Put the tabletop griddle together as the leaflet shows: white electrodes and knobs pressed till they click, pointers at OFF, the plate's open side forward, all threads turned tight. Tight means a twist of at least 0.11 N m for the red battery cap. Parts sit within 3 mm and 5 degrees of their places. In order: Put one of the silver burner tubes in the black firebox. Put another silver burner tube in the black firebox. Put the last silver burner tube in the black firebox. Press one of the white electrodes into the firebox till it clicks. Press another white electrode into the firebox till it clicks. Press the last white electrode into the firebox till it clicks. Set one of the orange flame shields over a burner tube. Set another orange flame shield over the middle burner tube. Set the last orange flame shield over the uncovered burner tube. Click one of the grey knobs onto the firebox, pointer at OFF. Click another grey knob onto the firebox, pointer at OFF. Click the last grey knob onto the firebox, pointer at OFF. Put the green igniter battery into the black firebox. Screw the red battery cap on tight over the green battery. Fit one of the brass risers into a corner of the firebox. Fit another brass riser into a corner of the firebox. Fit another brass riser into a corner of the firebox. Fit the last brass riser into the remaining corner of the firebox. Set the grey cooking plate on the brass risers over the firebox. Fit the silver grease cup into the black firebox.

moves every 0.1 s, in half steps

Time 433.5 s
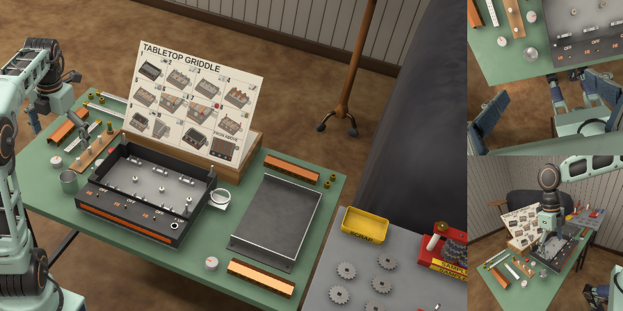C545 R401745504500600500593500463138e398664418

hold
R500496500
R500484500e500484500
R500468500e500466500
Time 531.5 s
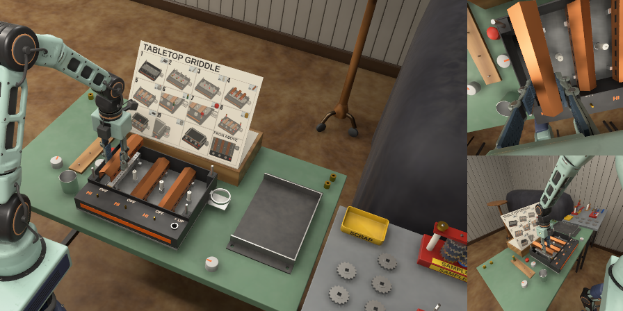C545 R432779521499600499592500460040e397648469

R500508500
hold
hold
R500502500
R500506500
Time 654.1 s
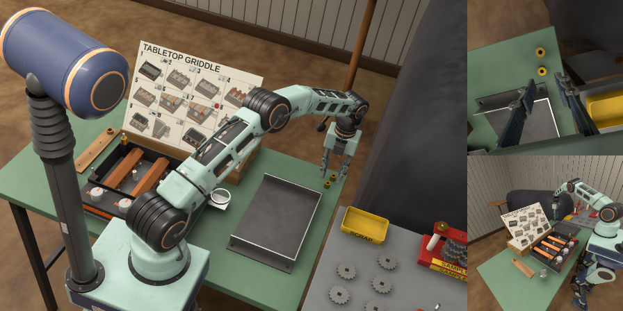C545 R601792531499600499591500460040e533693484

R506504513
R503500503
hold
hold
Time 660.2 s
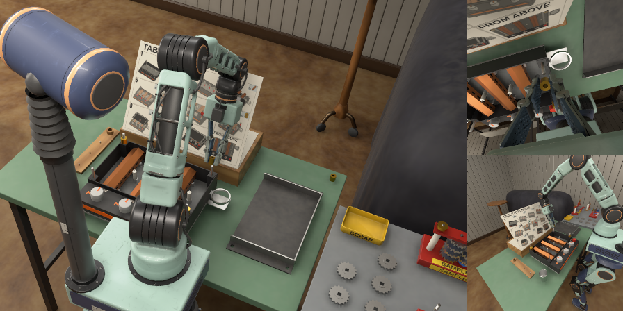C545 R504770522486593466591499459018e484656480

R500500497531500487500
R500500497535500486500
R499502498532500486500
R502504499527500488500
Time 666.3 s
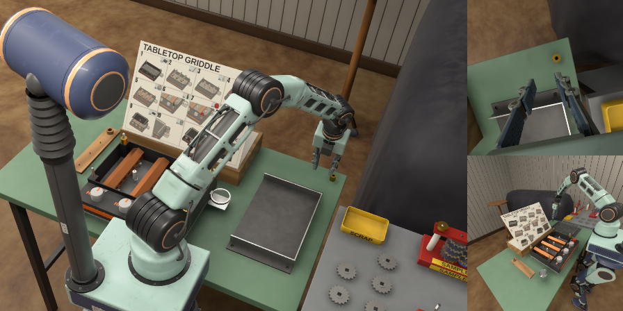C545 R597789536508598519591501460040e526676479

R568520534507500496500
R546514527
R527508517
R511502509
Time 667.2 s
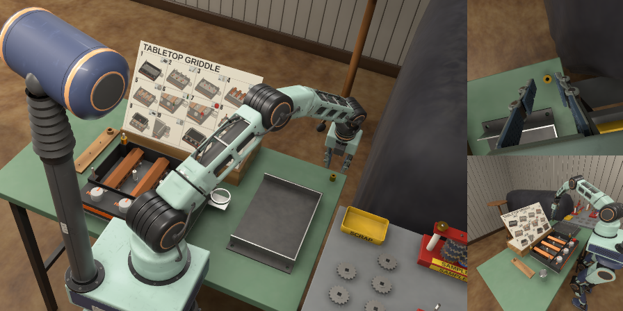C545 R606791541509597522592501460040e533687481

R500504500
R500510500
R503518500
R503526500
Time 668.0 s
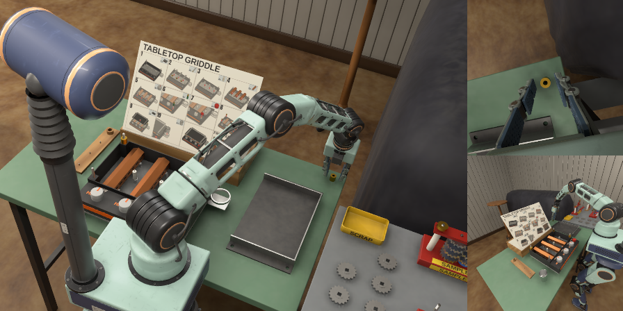C545 R606802541509597522592501460040e536693482

R501518502
R500512500
hold
hold
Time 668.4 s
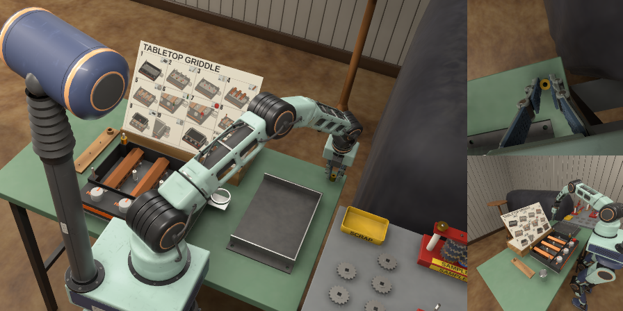C545 R606804541510597523592500460018e536694482

R500502500
R500502500500500500496
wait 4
R497492500
R494478500
R480452498
R462432495
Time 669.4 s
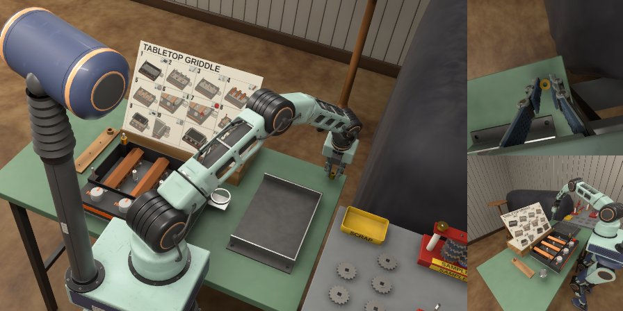C545 R604799541510597523592500460018e534689481

R437418490e444414492
R417410486
R396410485
R384410483
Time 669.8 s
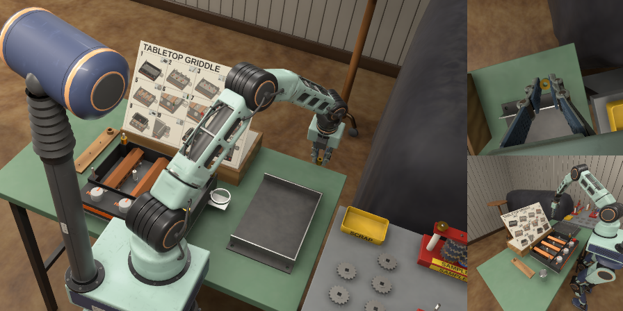C545 R587781538511597524591500459018e519668477

R377416481497500503500
R374422481
R374442481
R374462481
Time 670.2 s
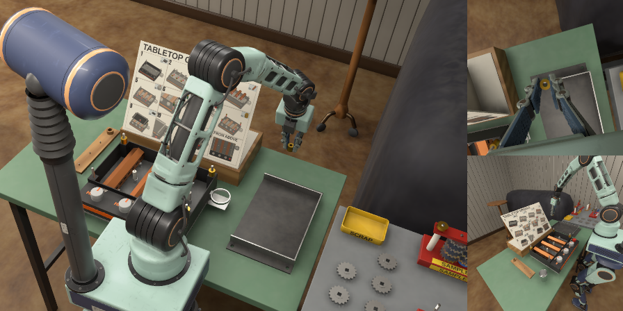C545 R560765534510597523591500459018e499651467

R377482481
R375494482
R375500482
R374500481
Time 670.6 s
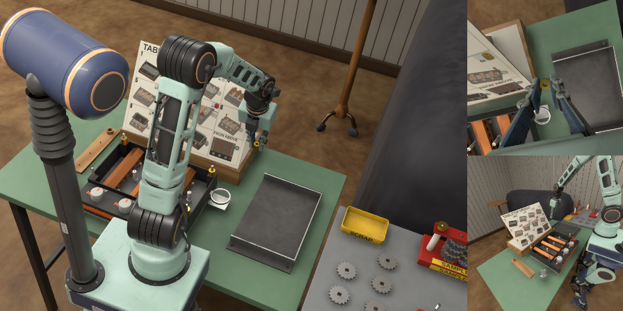C545 R533763530510597523591500459018e486643457

R377500481
R377500481
R378500482
R375500482
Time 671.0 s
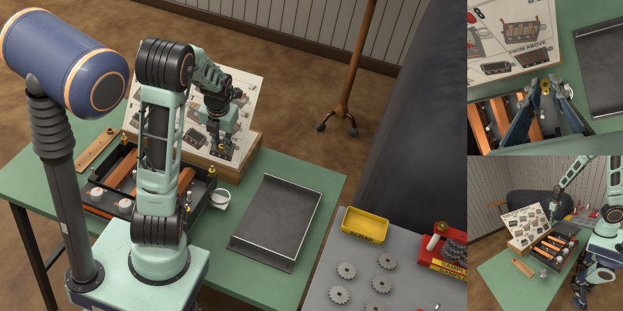C545 R507763526510597523591500459018e477639447

R374500481
R377500481
R377500481
R377500481
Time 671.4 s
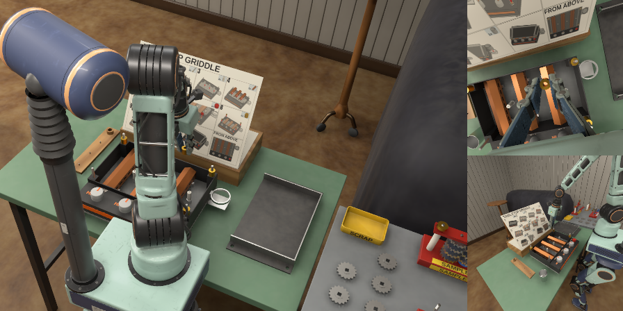C545 R480763522511597522591499459018e472637440

R377500481
R372500482
R374500481
R375500482
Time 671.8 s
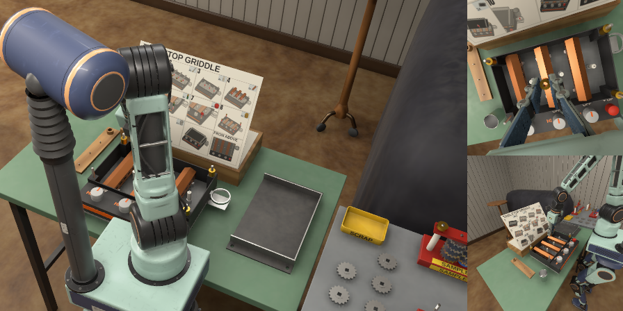C545 R454763518511597522591499459018e468637440

R377502481
R378502482
R389508483
R406514485
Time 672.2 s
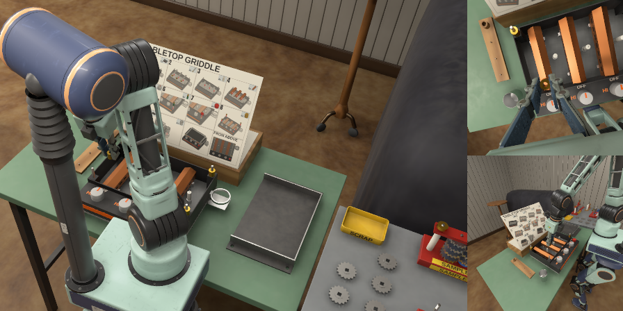C545 R428763514511597522591499459018e460639445

R431528490
R450536493
R473532496
R490520498
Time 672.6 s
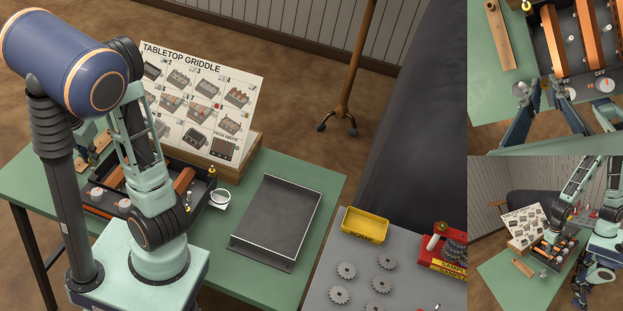C545 R416770513511597522591499459018e452642450

R500510500
hold
hold
hold
R500502500
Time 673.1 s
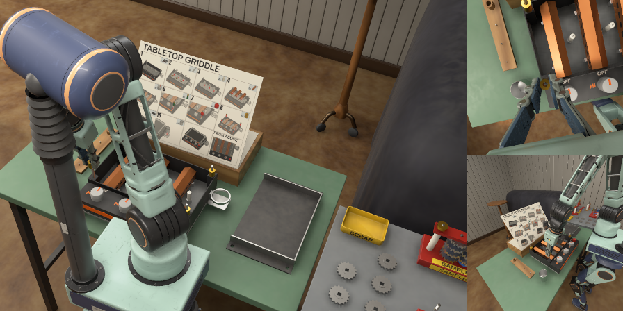C545 R416771513510597522591500459018e452643451

R500506500
R500510500
R500510500
R500510500
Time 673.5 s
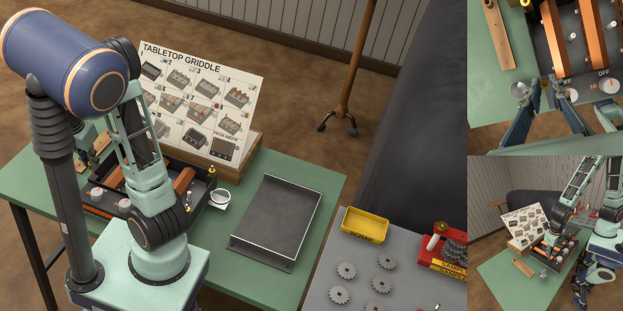C545 R416773513510597522591500459018e451643452

R500510500
R500510500
R499512498
R499512498
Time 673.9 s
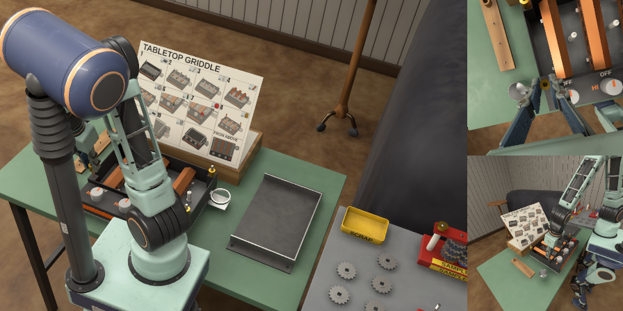C545 R416775513511597523591500459018e450644453

R499510498
R499510498
R499510498
R499512498
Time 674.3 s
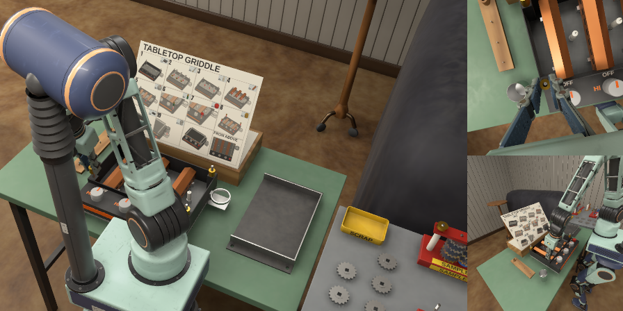C545 R416777513511597523591500459018e449645454

R499512498
R499510498
R499510498
R499510498
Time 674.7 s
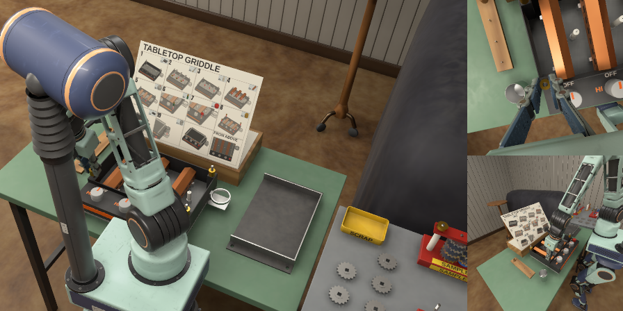C545 R416780513511597523591500459018e447646455

R499512498
R500510497
R499510498
R499508498
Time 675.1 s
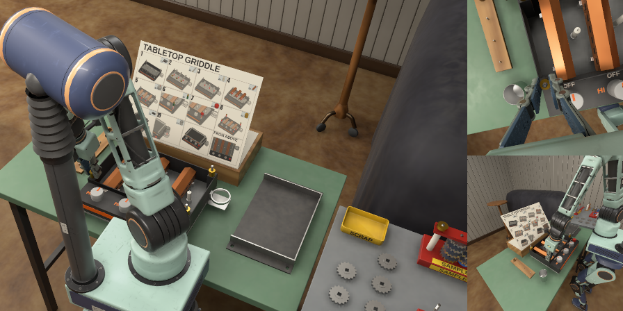C545 R416782513511597523591500459018e446646456

hold
hold
hold
R499500498500500500512
hold
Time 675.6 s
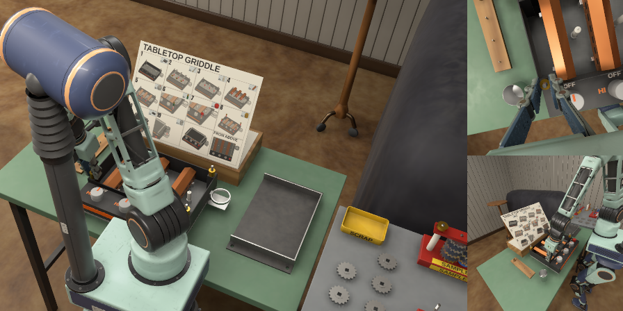C545 R416782513511597523591500459018e446647456

hold
hold
hold
hold
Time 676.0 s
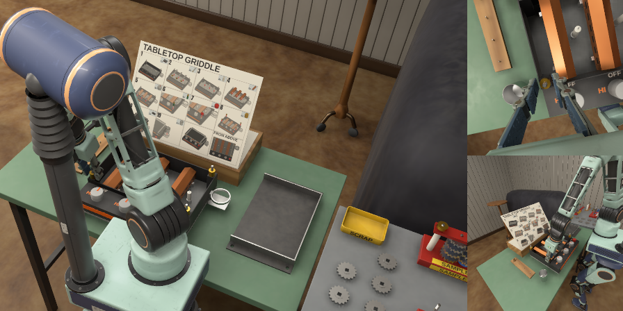C545 R416783513511597523591500459030e446647456

R500490500
R503476500
R503456500
R505440503
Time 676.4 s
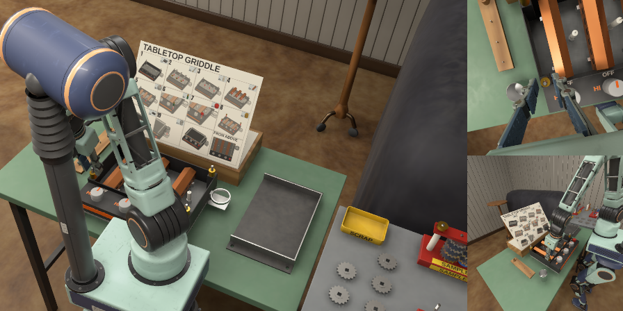C545 R417776513511597523591500459030e449645454

R521440509
R540450516497500500500
R565470524
R585486530496500501496
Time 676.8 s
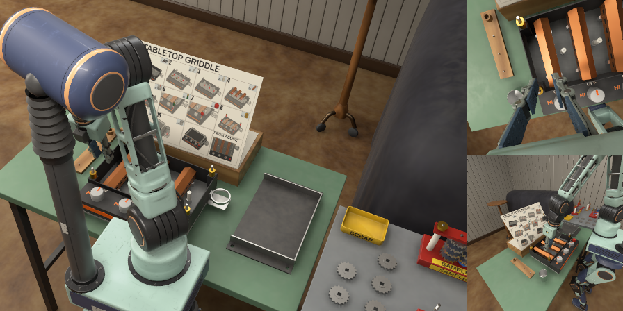C545 R427767516510597521591499459030e457641449

R602496531496500501500
R614500532496500501500
R619500530496500501500
R624500526496500501500
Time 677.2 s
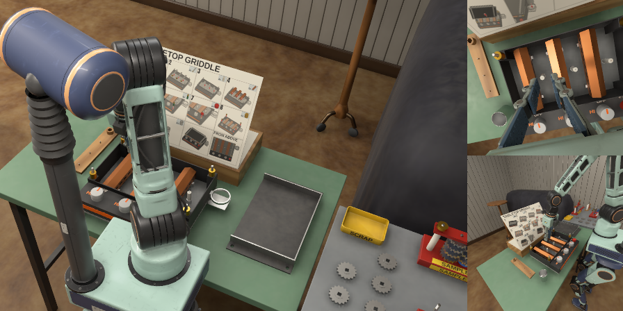C545 R452766523508598517591500459026e465640449

R623500519496500501500
R624500513496500501500
R626500509496500501500
R627500505496500501500
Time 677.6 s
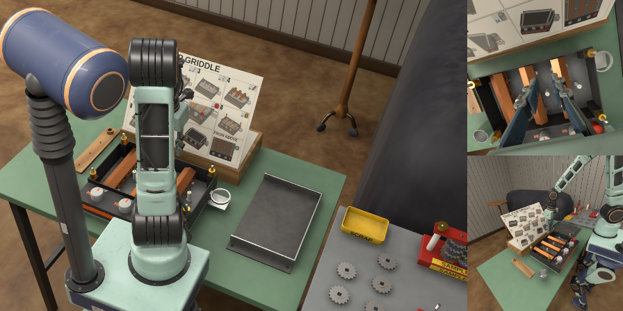C545 R478766525506599514591500459026e472640450

R625500497496500501500
R626500491496500501500
R622500483494500500500
R621502479494500500500
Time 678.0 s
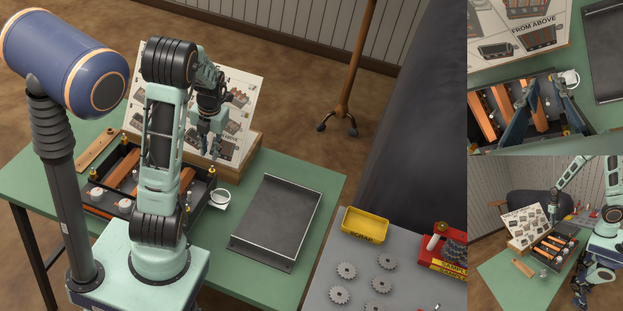C545 R505767523504599510591500459026e479640452

R621504474496500501500
R621506466496500501500e532510520
R621508461494500500500
R616512457494500500500
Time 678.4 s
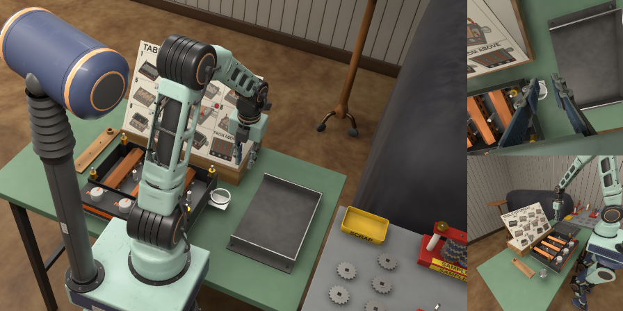C545 R531768515502600507591500459026e487642456

R615514450496500501500
R611512446496500501500
R609512440494500500500
R608512435494500500500
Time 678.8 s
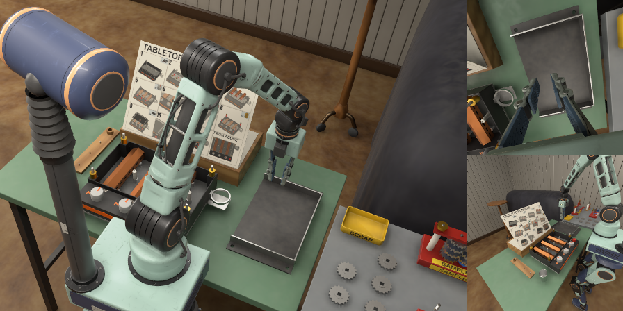C545 R555771503501600503591501459026e498646459

R602512435496500501500
R595512436496500501500
R582512442
R562508453497500500500
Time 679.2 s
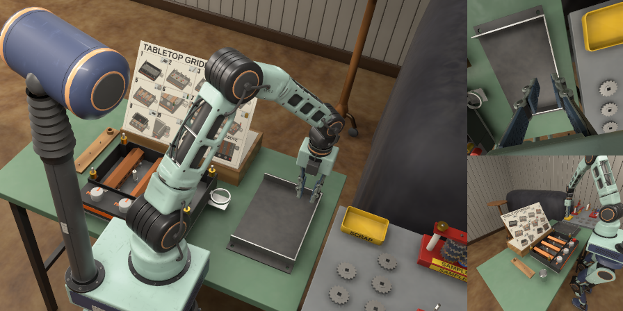C545 R574773490499600501591501459026e510651459

R540504467
R524504479
R511502491
hold
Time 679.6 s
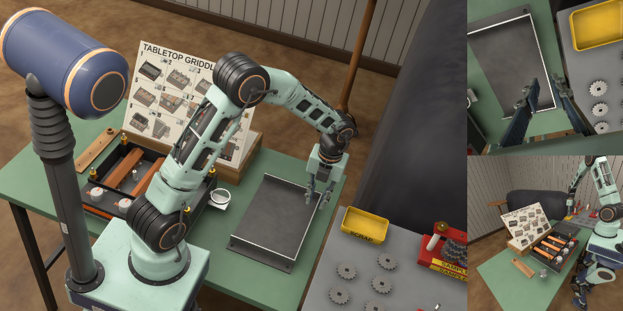C545 R579774486499600500591501459026e514653458

hold
hold
R500506500
R500514500
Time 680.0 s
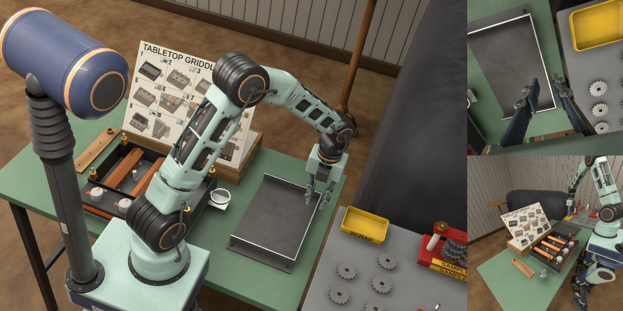C545 R579774486500600500591500459026e514653458

R500526500
R500536500
R500548500
R500556500
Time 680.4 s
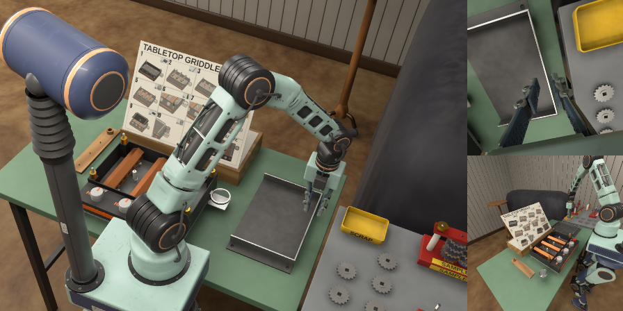C545 R579783486499600500591501459026e517655461

R500562500
R500562500
R500562500
R500558500500502500488
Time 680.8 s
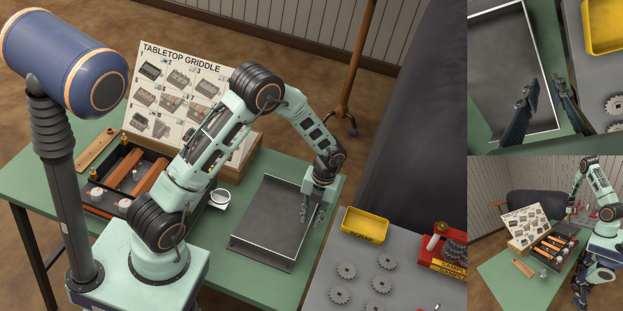C545 R579797486499600500591501459026e523662464

R500550500
R501540502
R498528501
R500518500
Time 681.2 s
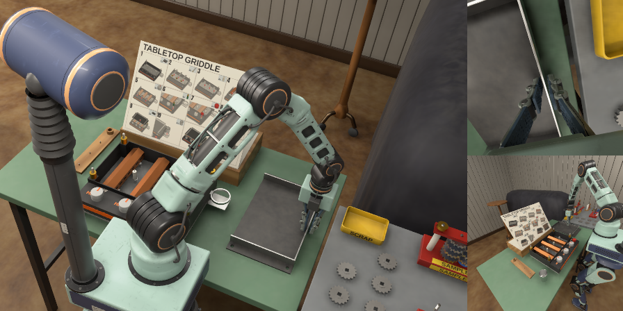C545 R579804486500600500591500459014e527667467

hold
R500508500500500500486
hold
R499508498499500498500
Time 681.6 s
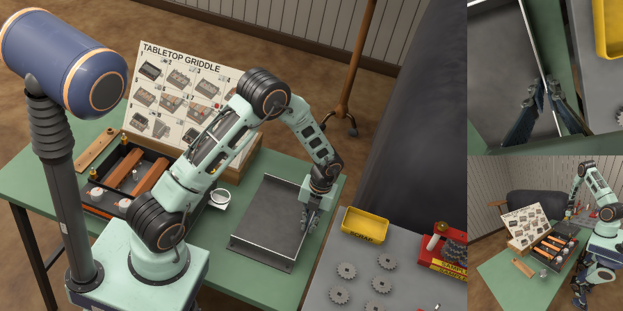C545 R579804486499600500591501459004e528667467

hold
hold
hold
hold
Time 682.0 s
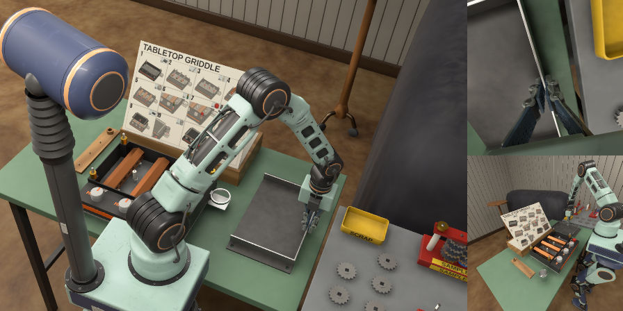C545 R579804486500600500591500459003e527667467

hold
R499500498
R499494498
R499480498
R500464500
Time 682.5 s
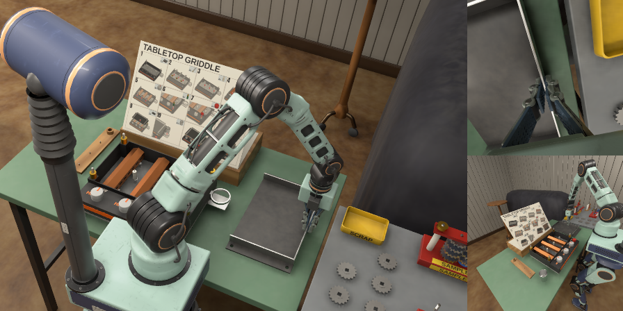C545 R579802486501600499591499459003e527666467

R501456502
R497454503
R500454500
R502452499
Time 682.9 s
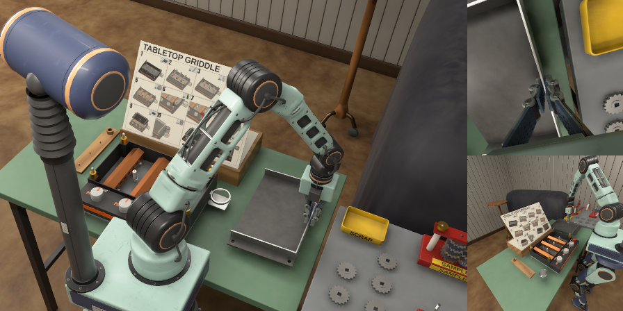C545 R579794486502600498591497459003e522661466

R500462500
R498476501
hold
hold
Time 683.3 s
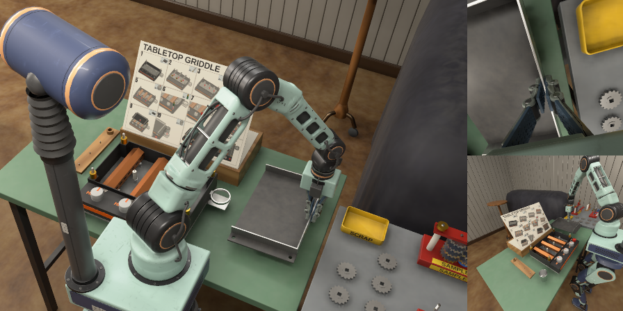C545 R579791487502600498591497459003e520659464

R499494498504500507500
R499494498503500510500
hold
R498494501504500507500
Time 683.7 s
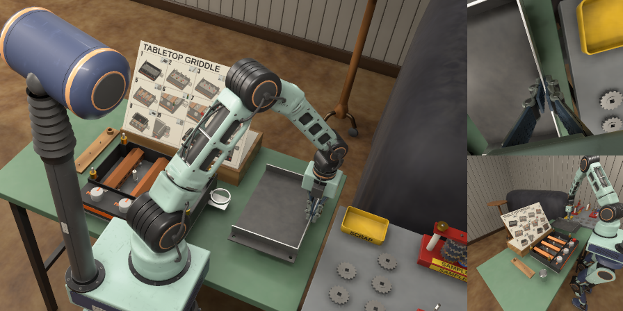C545 R579791486500600499591499459003e521660464

hold
hold
R499492498504500507500
hold
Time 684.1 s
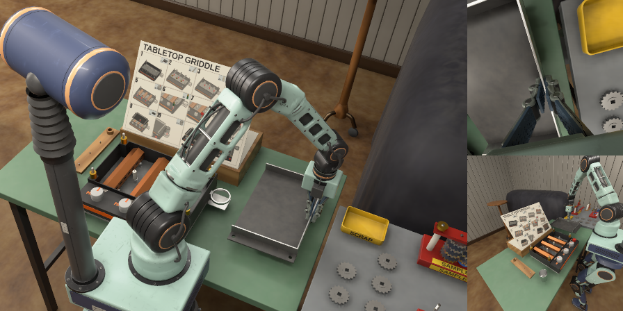C545 R579791487500600500591500459003e521660463

R499490498
R497486497
R495476494
R491464484
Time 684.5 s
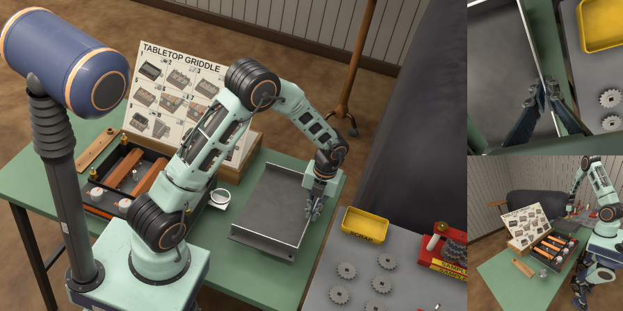C545 R578788486500600500591500459003e520658462

R487454472
R481450459
R476448450
R474446441
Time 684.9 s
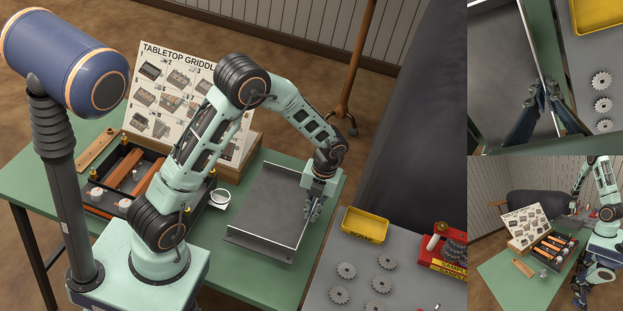C545 R574779476500600500591500459003e514651455

R472444445501498507500e458466465
R472442458501496507500e456470469
R470442486501492507500e459474469
R472440510502488506500e462478474
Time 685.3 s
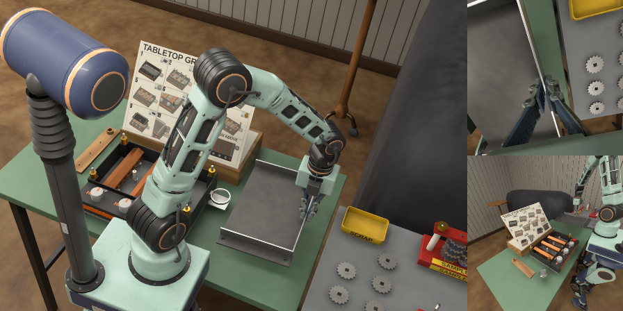C545 R568767470500600500593500464003e504644448

R467440536504480507500e465482480
R460442555504474507500e467486486
R456444563502472509500e471488490
R453444566501470507500e472490492
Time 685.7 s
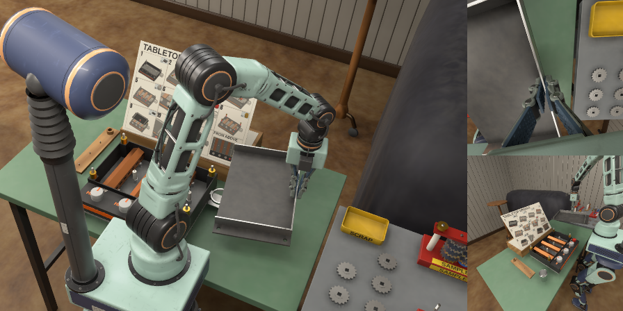C545 R560756481499600500599501483003e496641445

R450444565504470507500e474490491
R445446565504470507500e475492492
R445444562504470507500e479494494
R442446562501470507500e482496497
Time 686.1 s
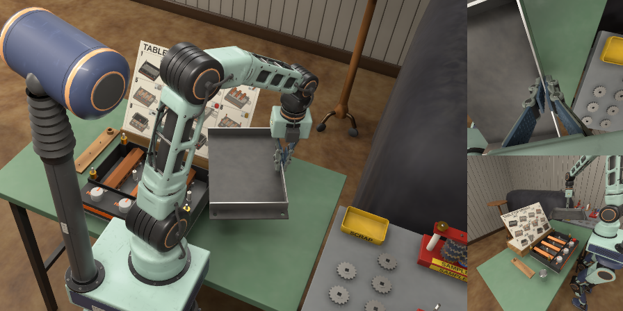C545 R549745495498600501600502507003e490639443

R441450560501470507500e486496499
R438460557501470507500e490498503
R439472554501470507500e491500508
R434486553499470508500e496502514
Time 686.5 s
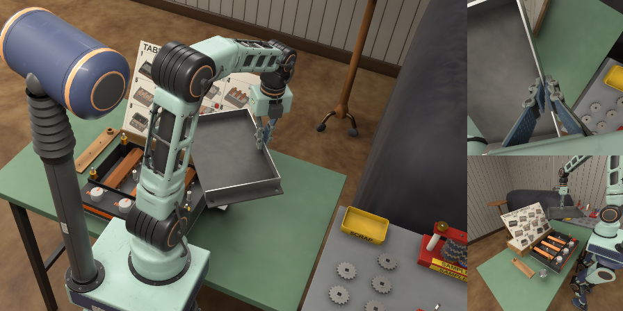C545 R535739507498600501596502530003e486638442

R433496551498472507500e499504517
R431502548498472507500e498504520
R428508548499470508500e499506524
R428516545499470508500e502506530
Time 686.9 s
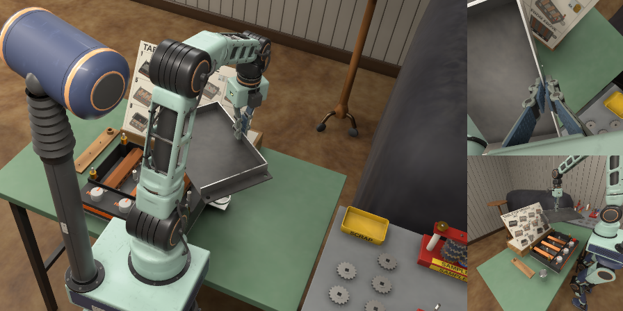C545 R521741518497600501586502550003e485639445

R427526543498472507500e503508534
R424532540497472505500e502512537
R422534537497472505500e502514540
R422534534495472507500e502514543
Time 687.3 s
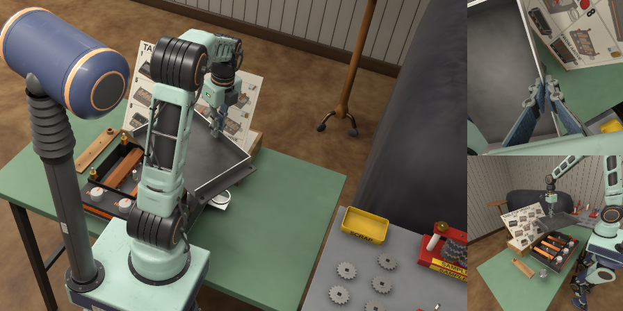C545 R504749527497600500574502568003e484641451

R421534533495472507500e502516546
R419534531497472505500e500518547
R418534527497472505500e497518547
R417534526495472507500e496522551
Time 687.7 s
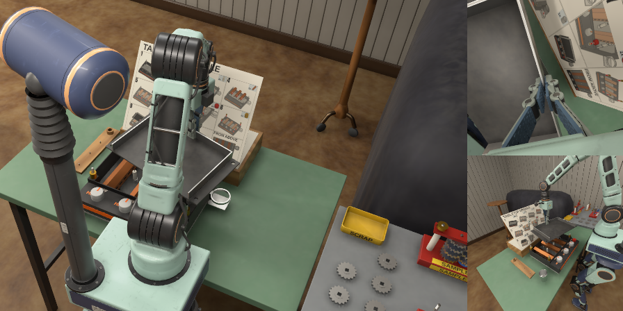C545 R487758534497600499557502582003e482643459

R420534523495474507500e494524552
R429534521495478504500e493524550
R442530515495482504500e493524545
R457524508495486504500e497522539
